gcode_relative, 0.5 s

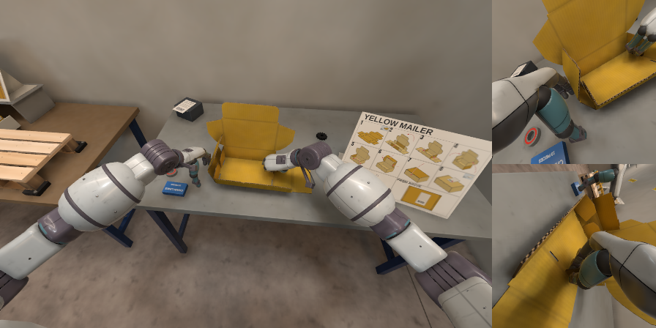R 716 -84 824, 50 -1 -86, 7 100 3, 0, tips 19 46 153, 29 64 152, 6 64 154. L 648 214 860, 2 -14 -99, -98 18 -5, 91, tips 21 -2 153, 29 -114 154, 5 -114 154. Base. Head 3 49. Camera 154 6 1497, 65 4 -76, 6 -100 0

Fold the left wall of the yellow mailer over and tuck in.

T2 G91 G1 X-3.2 Y-10.6 Z7.9 A1.0 B-2.6 C0.3 S90.3
